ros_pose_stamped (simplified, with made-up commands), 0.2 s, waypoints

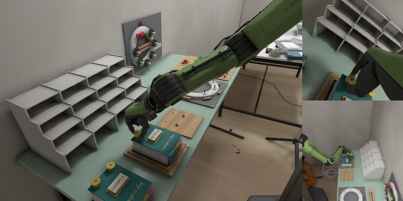R 429 -541 81, 1 -5 -100, 23 -97 5, 10, tips 14 29 124, 15 63 125, 6 44 67, -10 41 59. Base. Camera 719 -131 518, -56 -64 -53, -73 68 -5
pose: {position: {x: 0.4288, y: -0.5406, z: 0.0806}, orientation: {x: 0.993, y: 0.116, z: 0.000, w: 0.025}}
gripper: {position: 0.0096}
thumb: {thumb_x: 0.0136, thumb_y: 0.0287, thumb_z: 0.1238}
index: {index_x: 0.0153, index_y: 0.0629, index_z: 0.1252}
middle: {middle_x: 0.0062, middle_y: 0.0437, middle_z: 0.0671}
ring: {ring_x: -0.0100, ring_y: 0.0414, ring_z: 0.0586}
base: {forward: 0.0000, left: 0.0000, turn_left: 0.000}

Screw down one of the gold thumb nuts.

pose: {position: {x: 0.4274, y: -0.5420, z: 0.0806}, orientation: {x: 0.996, y: -0.077, z: 0.050, w: 0.001}}
gripper: {position: 0.0000}
thumb: {thumb_x: 0.0166, thumb_y: 0.0337, thumb_z: 0.1228}
index: {index_x: 0.0163, index_y: 0.0579, index_z: 0.1242}
middle: {middle_x: 0.0062, middle_y: 0.0436, middle_z: 0.0651}
ring: {ring_x: -0.0099, ring_y: 0.0418, ring_z: 0.0565}
